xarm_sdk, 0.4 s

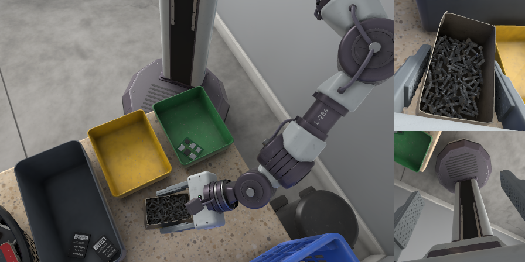R 307 -38 398, 0 0 -100, 0 -100 0, 104. L 633 183 95, 37 -73 -58, -89 -45 0, 71. Camera 727 240 774, -42 -6 -91, -30 95 8
right.set_servo_cartesian([306.7, -38.3, 398.0, 180.0, 0.1, 0.1])
right.set_gripper_position(850)
left.set_servo_cartesian([633.3, 183.4, 94.9, 179.6, -54.8, -62.9])
left.set_gripper_position(579)

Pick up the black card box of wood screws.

right.set_servo_cartesian([306.6, -38.3, 398.0, 180.0, 0.0, 0.1])
left.set_servo_cartesian([625.3, 178.7, 99.9, 178.6, -53.9, -61.6])
left.set_gripper_position(536)
